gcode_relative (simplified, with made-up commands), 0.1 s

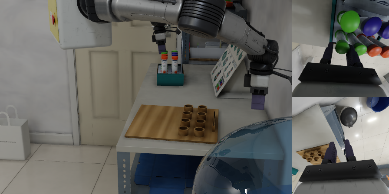R 480 -450 1072, 1 0 -100, -58 -81 0, 26. L 558 590 1008, 10 -9 -99, -37 -93 5, 39. Base. Camera -248 -1475 1528, 31 89 -34, 95 -33 0

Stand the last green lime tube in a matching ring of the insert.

T2 G91 G1 X0.0 Y0.0 Z7.0 A0.0 B0.0 C0.0 S39.8
